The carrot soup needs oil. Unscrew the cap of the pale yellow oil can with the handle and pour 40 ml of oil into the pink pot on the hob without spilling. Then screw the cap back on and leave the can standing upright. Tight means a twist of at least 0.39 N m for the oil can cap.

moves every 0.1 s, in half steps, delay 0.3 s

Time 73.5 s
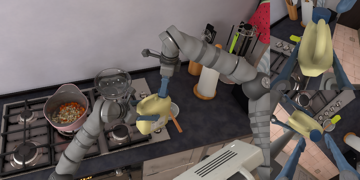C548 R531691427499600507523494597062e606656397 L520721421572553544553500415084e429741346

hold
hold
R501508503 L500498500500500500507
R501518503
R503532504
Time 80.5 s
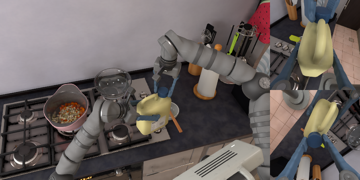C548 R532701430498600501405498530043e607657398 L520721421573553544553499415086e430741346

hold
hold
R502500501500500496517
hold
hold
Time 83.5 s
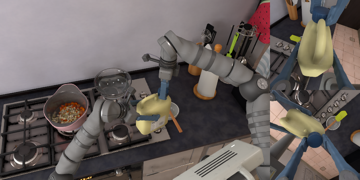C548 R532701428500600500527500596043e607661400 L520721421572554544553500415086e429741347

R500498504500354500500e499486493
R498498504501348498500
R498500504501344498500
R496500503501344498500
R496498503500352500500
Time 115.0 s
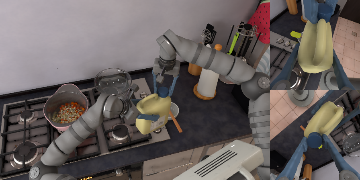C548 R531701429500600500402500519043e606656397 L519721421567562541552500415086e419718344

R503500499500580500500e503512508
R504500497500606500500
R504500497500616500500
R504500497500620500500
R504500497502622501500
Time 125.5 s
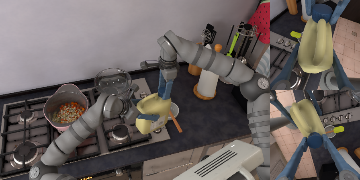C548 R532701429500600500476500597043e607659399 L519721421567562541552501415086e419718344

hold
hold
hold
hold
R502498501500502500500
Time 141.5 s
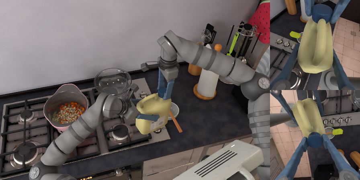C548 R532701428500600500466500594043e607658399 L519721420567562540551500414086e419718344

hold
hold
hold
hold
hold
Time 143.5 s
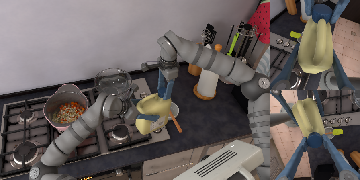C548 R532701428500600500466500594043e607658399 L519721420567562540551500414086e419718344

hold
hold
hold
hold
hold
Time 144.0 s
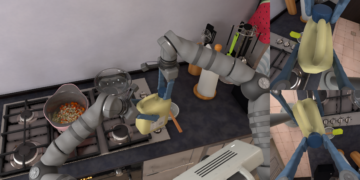C548 R532701428500600500466500594043e607658399 L519721420567562540551500414086e419718344

R499500502500504500492
hold
hold
hold
hold
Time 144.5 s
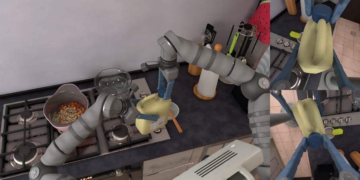C548 R532701428500600500466500594043e607658399 L519721420567562540551500414086e419718344

R500500500502508501504
R500500500502512501500
hold
R499500502500512500500
R499500502
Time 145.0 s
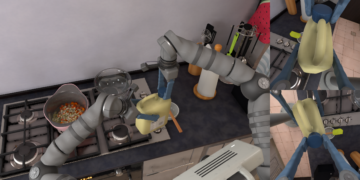C548 R532701429500600500466500594043e607658399 L519721421567562540551500414086e419718344

hold
hold
hold
hold
hold
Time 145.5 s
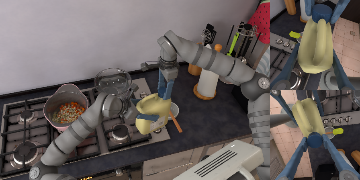C548 R532701428500600500468500595043e607658399 L519721420568562540550500414086e419718344

hold
hold
hold
R499500502502502501500
R499500502502496501529
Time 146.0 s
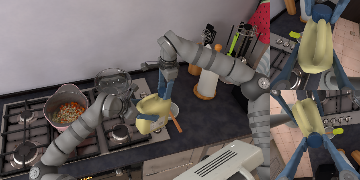C548 R532701428500600500468500595043e607658399 L519721420568562540550500414086e419718344

Re500506504
hold
hold
hold
hold
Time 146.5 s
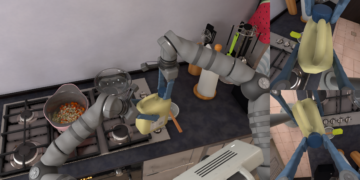C548 R532701429500600500466500594043e607658399 L519721421567562541552501415086e419718344

hold
R500492500
R503482499
R510464498502500501500 L502498501
R520450496505500503500 L507498503
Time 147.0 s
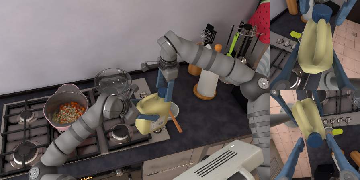C548 R532701429500600501466499594072e607659399 L519721421567562541552501415086e419718344

R543436494513500506500 L524500509
R570430489522500510500 L547500518
R598432485530500516500 L578502531
R618436481537500520500 L605502541
R630440478541500522500 L625506548
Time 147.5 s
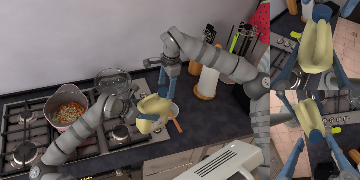C548 R534695428499600503467497594072e609655397 L520721421567562541552500415086e420718345

R633442477541500522500 L637508552501502498500
R624446477537500520500 L641512553
R609454481533500515500 L643516554
R582464486523500511500 L641524553
R555476491516500508500 L641528553
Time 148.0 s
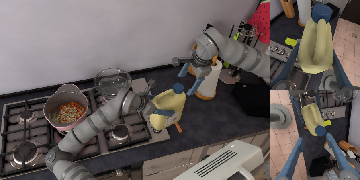C548 R556682425487596526469471590072e639654392 L539722429567562541552500415086e432718361

R531486495 L638538554503502499500
L633548552
L624564547
L613580542501500498500
L594592536e587556517
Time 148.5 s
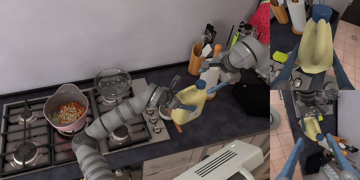C548 R571675422479589541472454584072e658657386 L563726438567562540551500414086e454718376

L575602529
L549598519
L528588511
L513568506
L504546502
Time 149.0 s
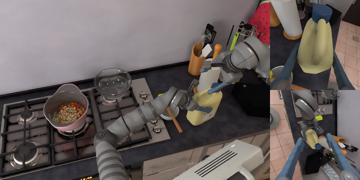C548 R572675422479588542472453584072e659657385 L586739447568561540551500414086e473726382

L502528501
L500516500
hold
hold
hold
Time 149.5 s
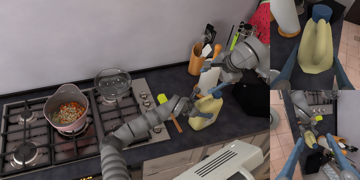C548 R572675422479588542472453584072e659657385 L591754449568561540551500414086e476734381

hold
hold
hold
hold
hold
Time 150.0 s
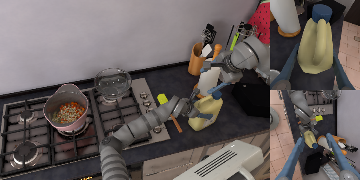C548 R572675422479588542472453584072e659657385 L591755449569560541551501414086e476735381

L502504501499500502538
hold
hold
hold
hold
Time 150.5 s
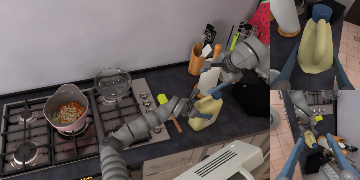C548 R572675422479588542472453584072e659657385 L591755449569560541551501414086e476735381

hold
hold
hold
L498498499
L493490497
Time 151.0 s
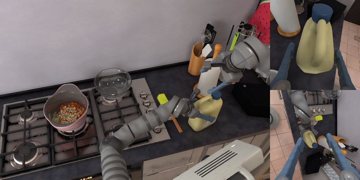C548 R572675422479588542472453584072e659657385 L591756449568561541551501414124e476734381

L486478491
L474458485
L464442478
L454426471
L448420464
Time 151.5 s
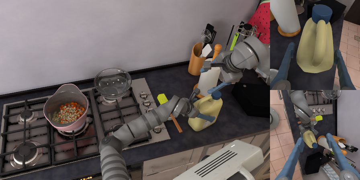C548 R572675422479588542472453584072e659657385 L590754448568561541551501414124e476734381

L444418449
L440422434
L438428415
L439434409
L450450419
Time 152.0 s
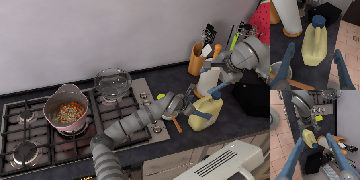C548 R572675422478588542472453584072e659657385 L582741443568561541551501414124e466727380

L463464438
L480480464
hold
L496498494
hold
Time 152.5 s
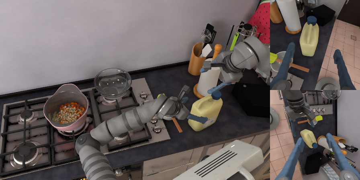C548 R572675422478588542472453584072e659657385 L571729428568561541551501414124e454721376

hold
hold
hold
hold
hold
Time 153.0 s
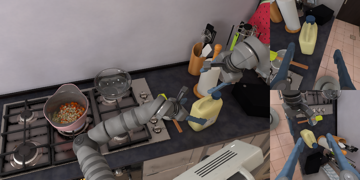C548 R572675422479588542472453584072e659657385 L570728425568561541551501414124e452721375

L500500500
hold
hold
hold
hold
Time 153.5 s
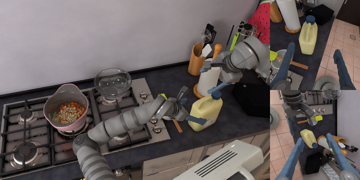C548 R572675422479588542472453584072e659657385 L570728425568561541551501414124e452721375

hold
hold
hold
hold
hold
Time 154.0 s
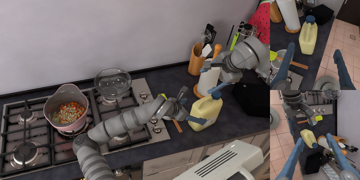C548 R572675422479588542472453584072e659657385 L570728425568561541551501414124e452721375

hold
hold
hold
hold
hold
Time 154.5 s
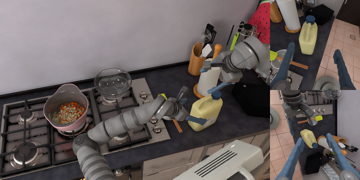C548 R572675422479588542472453584072e659657385 L570728425568561541551501414124e452721375

hold
hold
hold
hold
hold
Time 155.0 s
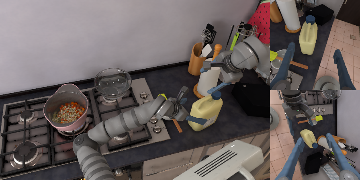C548 R572675422479588542472453584072e659657385 L570728425568561541551501414124e452721375

hold
hold
hold
hold
hold
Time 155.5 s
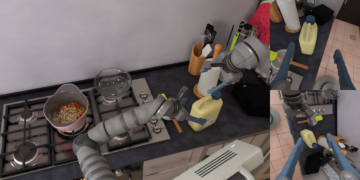C548 R572675422479588542472453584072e659657385 L570728425568561541551501414124e452721375

hold
hold
hold
hold
hold
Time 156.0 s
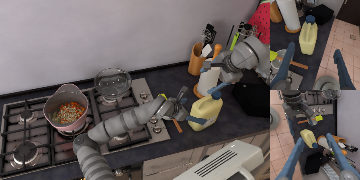C548 R572675422479588542472453584072e659657385 L570728425568561541551501414124e452721375

hold
hold
hold
hold
hold
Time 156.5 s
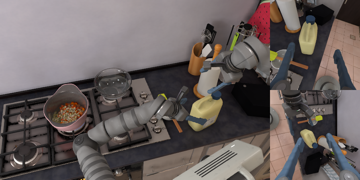C548 R572675422479588542472453584072e659657385 L570728425568561541551501414124e452721375

hold
hold
hold
hold
hold
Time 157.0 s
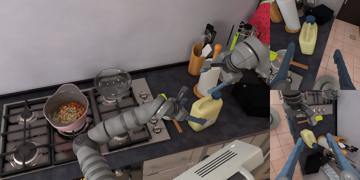C548 R572675422479588542472453584072e659657385 L570728425568561541551501414124e452721375

hold
hold
hold
hold
hold
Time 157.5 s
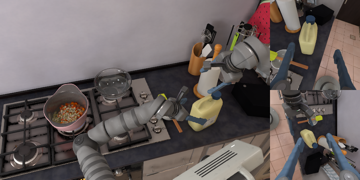C548 R572675422479588542472453584072e659657385 L570728425568561541551501414124e452721375

hold
hold
hold
hold
hold
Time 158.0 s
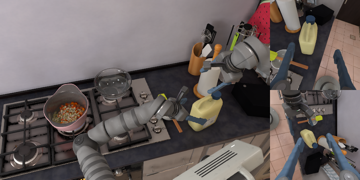C548 R572675422479588542472453584072e659657385 L570728425568561541551501414124e452721375

hold
hold
hold
hold
hold
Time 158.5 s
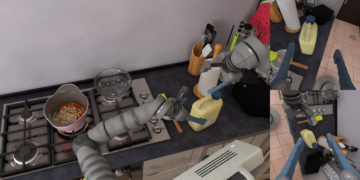C548 R572675422479588542472453584072e659657385 L570728425568561541551501414124e452721375

hold
hold
hold
hold
hold
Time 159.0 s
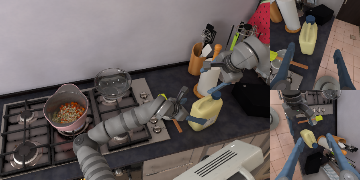C548 R572675422479588542472453584072e659657385 L570728425568561541551501414124e452721375

hold
hold
hold
hold
hold
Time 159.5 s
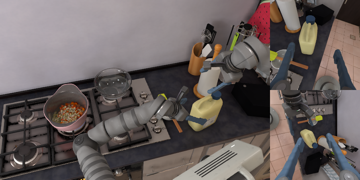C548 R572675422479588542472453584072e659657385 L570728425568561541551501414124e452721375

hold
hold
hold
hold
hold
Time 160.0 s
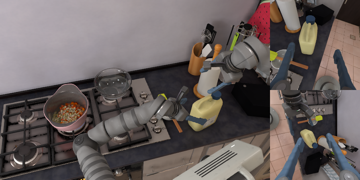C548 R572675422479588542472453584072e659657385 L570728425568561541551501414124e452721375

done
